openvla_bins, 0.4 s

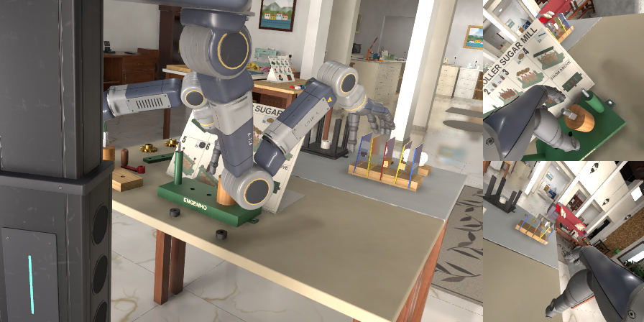R 320 -56 1078, 18 86 48, 74 -44 51, 96, tips 15 -12 123, 21 106 124, 4 106 125, -13 107 122, -28 104 102. L -40 15 1118, -9 95 30, -68 16 -72, 86, tips 15 4 125, 24 -97 126, 7 -97 126, -10 -40 66, -22 -39 59. Base. Camera 479, 10 -95 -30

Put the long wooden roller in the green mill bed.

128 128 128 128 128 128 255 128 128 128 128 128 128 128 128 128 128 128 128 128 128 128 74 91 149 147 138 107 233 128 128 128 128 128 128 128 128 128 128 128 128 128 128 128 128 128 128
